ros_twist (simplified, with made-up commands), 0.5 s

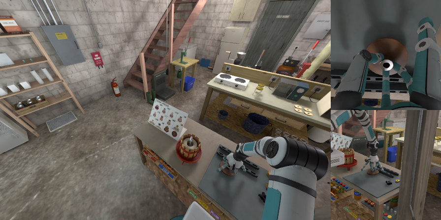R 606 99 54, 0 0 -100, 75 66 0, 28, tips 0 -22 146, 102 -33 139, 14 19 146, -13 18 146, -102 -33 138. Base. Camera 8 243 954, 57 49 -66, 65 -76 0

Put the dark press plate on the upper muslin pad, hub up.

twist: {linear: {x: -0.033, y: 0.123, z: 0.184}, angular: {x: 0.00, y: 0.00, z: 0.00}}
gripper: {position: 0.013}
thumb: {thumb_x: 0.000, thumb_y: 0.003, thumb_z: -0.003}
index: {index_x: -0.015, index_y: 0.003, index_z: 0.008}
middle: {middle_x: -0.001, middle_y: -0.004, middle_z: 0.000}
ring: {ring_x: 0.002, ring_y: -0.004, ring_z: 0.001}
little: {little_x: 0.012, little_y: 0.004, little_z: 0.008}
cmd_vel: {linear: {x: 0.000, y: 0.000}, angular: {z: 0.000}}
